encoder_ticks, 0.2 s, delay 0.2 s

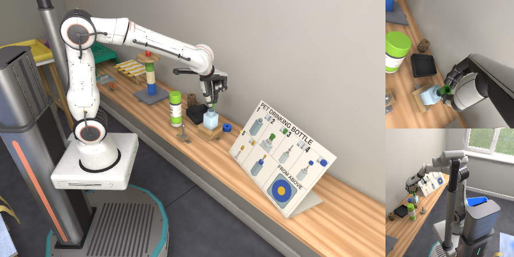R joints -16 0 114 26 51 -99, 533 244 191, 17 -5 -99, 26 96 0, 25, tips 21 44 176, 33 91 178, 9 89 178, -14 60 82, -31 59 74. Torso joints 361. Base. Camera 467 -821 838, -2 80 -60, 100 2 0
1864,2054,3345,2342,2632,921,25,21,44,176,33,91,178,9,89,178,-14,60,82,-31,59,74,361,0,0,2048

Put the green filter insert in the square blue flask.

1865,2098,3289,2276,2705,962,10,22,49,175,33,88,178,9,87,177,-14,59,82,-30,58,75,361,0,0,2048
